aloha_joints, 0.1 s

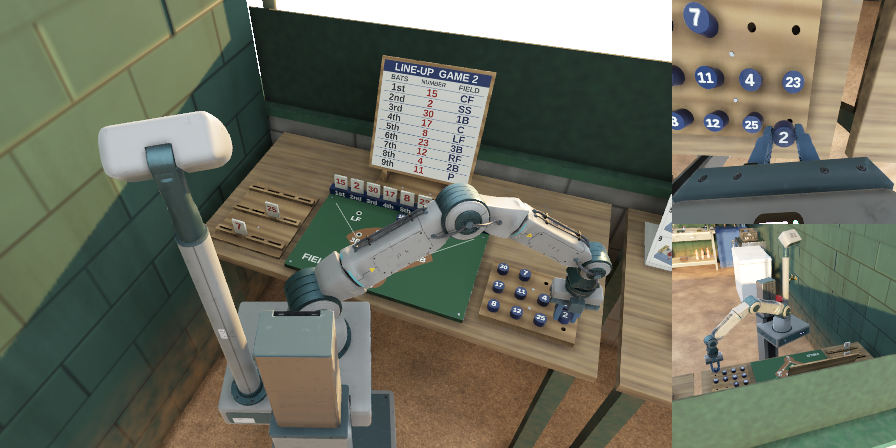R joints 72 56 -18 70 18 57 -79, 151 -637 873, 0 0 -100, -24 -97 0, 30. Torso joints 525. Base. Camera -600 -130 1990, 70 7 -71, 4 -100 -5
[1.258, 0.981, -0.318, 1.214, 0.318, 0.991, -1.377, 0.27, 0.525, 0.000, 0.000, 0.000]

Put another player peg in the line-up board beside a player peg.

[1.157, 0.883, -0.348, 1.387, 0.336, 0.930, -1.352, 0.01, 0.526, 0.000, 0.000, 0.000]
